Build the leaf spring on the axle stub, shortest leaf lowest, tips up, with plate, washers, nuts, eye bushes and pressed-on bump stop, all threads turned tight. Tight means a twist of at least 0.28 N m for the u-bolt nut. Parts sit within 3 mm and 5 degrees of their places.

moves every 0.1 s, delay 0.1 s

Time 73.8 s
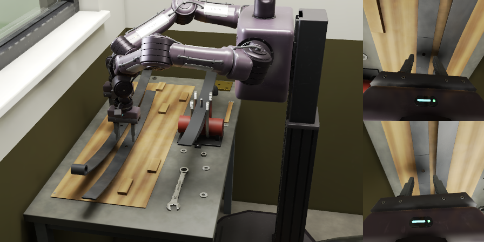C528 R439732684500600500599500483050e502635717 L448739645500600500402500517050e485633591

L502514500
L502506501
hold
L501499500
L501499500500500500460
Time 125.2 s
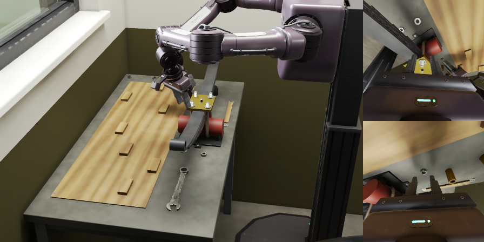C528 R512740713540590481543500590033e544631743 L501709655528594521440500580036e520622580

L494545487501531497500
L500545485501530497500
L503541484501528498500
L504533486501523498500
L504523489500516499500
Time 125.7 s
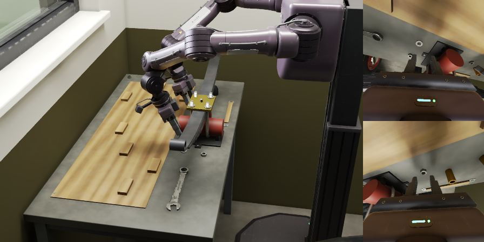C528 R512740713540590481543500590033e544631743 L498733648542591503492500600036e517629602

L503511494500508500500
hold
hold
hold
hold
L505508499
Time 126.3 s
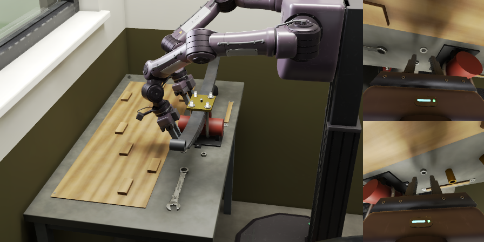C528 R512740713540590481543500590033e544631743 L498739645544590497507500600036e518632607

L509517498
L511519498
L510516498e502516502
L508513498e502514503
L507510498e501510504
